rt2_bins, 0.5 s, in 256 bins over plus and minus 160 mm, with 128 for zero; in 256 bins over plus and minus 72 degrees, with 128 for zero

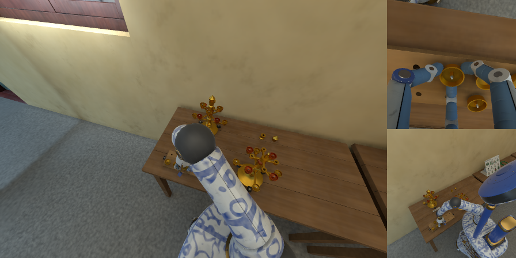R 298 387 30, 0 0 -100, 24 97 0, 31, tips 0 -23 146, 21 12 146, -21 12 146. Base. Camera 8 185 828, 57 28 -78, 44 -90 0

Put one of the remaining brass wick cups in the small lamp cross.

0 142 116 164 128 128 128 225 128 128 128 128 128 128 128 128 128 128 128 128
